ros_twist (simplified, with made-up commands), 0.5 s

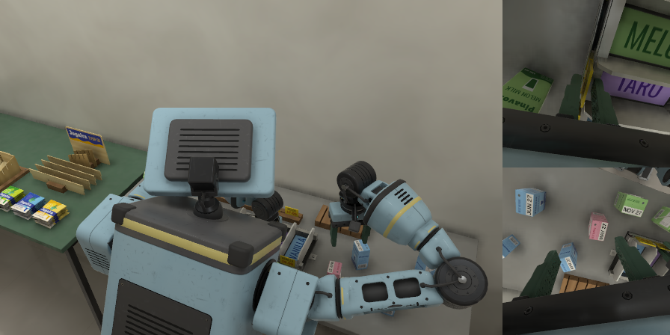R 330 -297 234, 0 0 -100, -51 86 0, 72. L 348 -50 49, 0 0 -100, 100 1 0, 15. Base. Camera -495 -457 1104, 70 38 -61, 44 -90 -5

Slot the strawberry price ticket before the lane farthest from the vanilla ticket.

right_twist: {linear: {x: 0.000, y: 0.000, z: 0.000}, angular: {x: 0.00, y: 0.00, z: 0.00}}
right_gripper: {position: 0.072}
left_twist: {linear: {x: 0.029, y: 0.013, z: 0.085}, angular: {x: 0.00, y: 0.00, z: 0.00}}
left_gripper: {position: 0.020}
cmd_vel: {linear: {x: 0.000, y: 0.000}, angular: {z: 0.000}}
